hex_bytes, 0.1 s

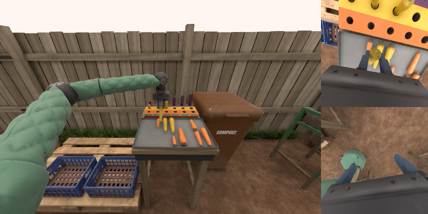R 667 206 140, 0 100 0, 98 0 -21, 110. L 2 362 698, 0 99 12, 100 0 -1, 28. Base. Head 12 27. Camera 500, 0 46 89, 100 0 0

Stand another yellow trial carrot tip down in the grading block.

8008008008008008000008E18BC7D97F58D77FDC97800800800800800
